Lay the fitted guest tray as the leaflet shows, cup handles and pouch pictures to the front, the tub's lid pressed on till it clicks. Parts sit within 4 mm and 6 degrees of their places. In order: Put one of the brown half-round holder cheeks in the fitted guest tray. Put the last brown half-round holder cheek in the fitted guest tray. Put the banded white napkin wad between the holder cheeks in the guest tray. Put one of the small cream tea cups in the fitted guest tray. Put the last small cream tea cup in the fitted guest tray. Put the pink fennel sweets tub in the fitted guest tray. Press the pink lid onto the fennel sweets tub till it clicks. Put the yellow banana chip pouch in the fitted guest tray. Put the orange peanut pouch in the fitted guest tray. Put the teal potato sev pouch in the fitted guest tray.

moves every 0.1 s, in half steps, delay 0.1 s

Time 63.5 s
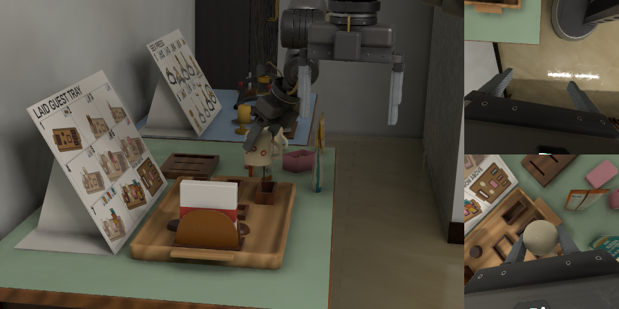C516 R512615644461586531562500579056e546517669 L541567502500600500596500471110e562483446

L499500507
R500502506 L497500508
hold
hold
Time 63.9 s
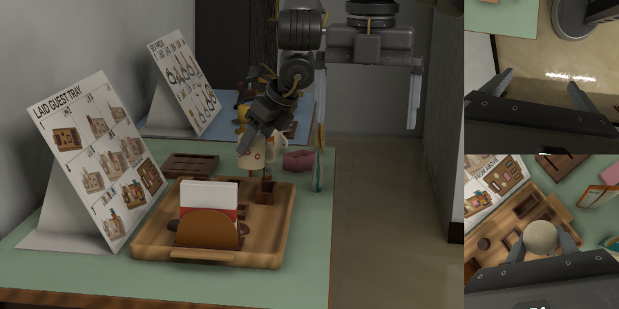C516 R509615639459586529558500581056e542517665 L544567498500600500597500475110e568483442

hold
R497504467500498500500e489488457
R491512435500496500500e480490424
R484518407500494500500e475506402
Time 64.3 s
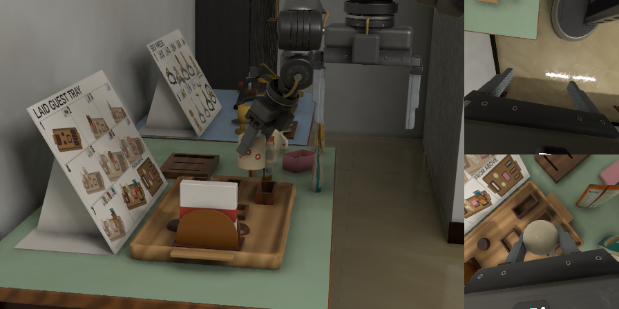C516 R509615637459586529558500582056e542517663 L544567498500600500597500475110e567483443

R483520395500494500500
R483520384500494500500
R484520386500494500500
R484520388500494500500
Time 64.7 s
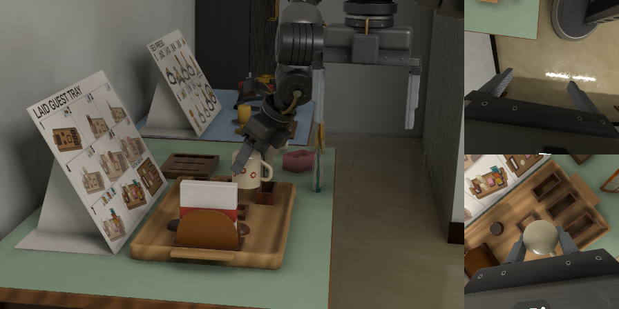C516 R506620616458586528555499584056e537520642 L544567498500600500597500475110e567483443

R484522392498494501500
R487528415498494501500e503530423
R493532445e504528446
R496524474e503518471
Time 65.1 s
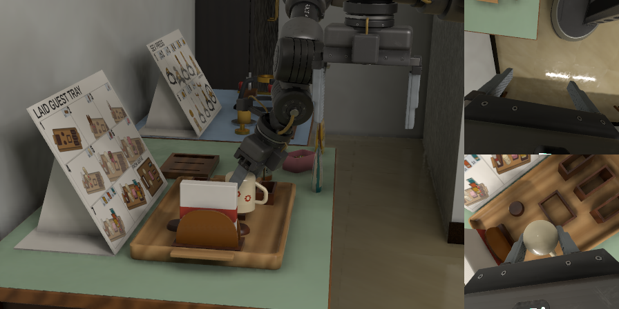C516 R503625594457587526551500586056e537527623 L544567498500600500597500475110e567483443

R499510492e501510491
R500502500e500502500
hold
hold
